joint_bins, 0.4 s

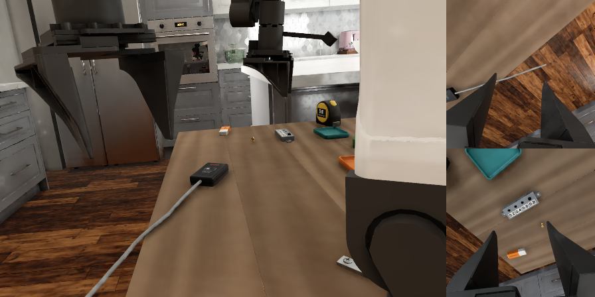R joints 11 18 85 73 88 -6, 381 -238 115, 7 5 -100, -28 96 3, 75. L joints -1 2 97 83 91 -19, 290 322 147, -4 2 -100, 30 95 1, 69. Camera 72 508 207, 54 -80 -27, -84 -54 -7

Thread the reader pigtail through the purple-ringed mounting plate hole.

158 104 160 102 119 112 255 146 136 134 109 129 93 221
